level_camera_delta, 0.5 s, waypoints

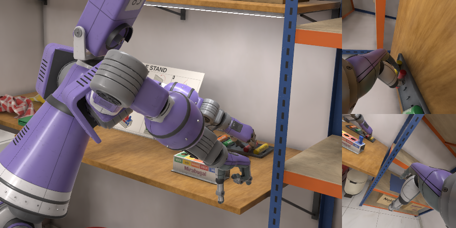R 181 583 1378, 19 97 16, 75 -25 62, 61, tips 15 -5 125, 15 98 125, 6 44 74, -10 40 66. L 301 681 2016, 37 71 60, -85 0 52, 15, tips 15 -26 124, 15 -68 126, 6 -43 74, -10 -40 66. Base. Camera 1561, 1 27 96, 100 -2 0

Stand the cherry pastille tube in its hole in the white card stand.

R500500500500500500501t500500500i500500500m500500499r500500500 L501507501500500500498t500498500i500504500m500500500r500500500 B500500500
